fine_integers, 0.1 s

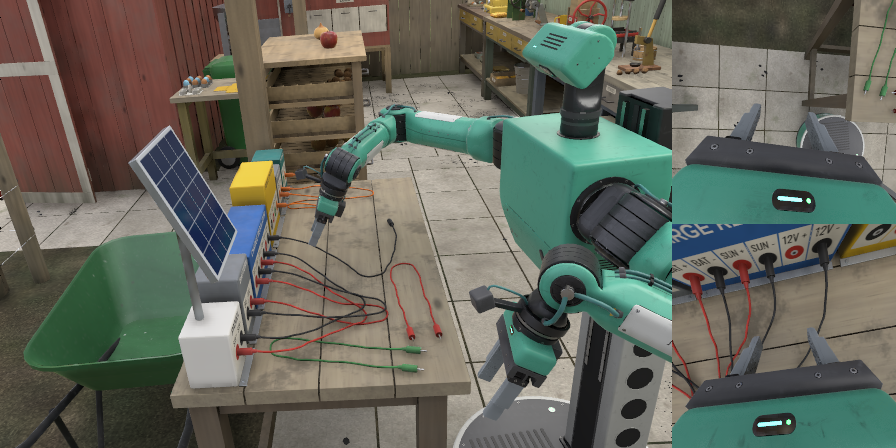R 594 -281 947, 41 -7 -91, -16 -99 1, 66. L 397 449 1033, 41 -11 -91, -25 -97 0, 66. Base. Camera 647 1037 1610, -8 -90 -44, -99 12 -8
59418,-28069,94717,30188,-2432,6663,6630,39713,44914,103320,29909,-3792,6644,6626,0,0,0

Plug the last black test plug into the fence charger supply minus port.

56428,-30339,94651,29703,-4360,6538,6631,39655,44865,103372,29915,-3793,6653,6626,-1,6,6
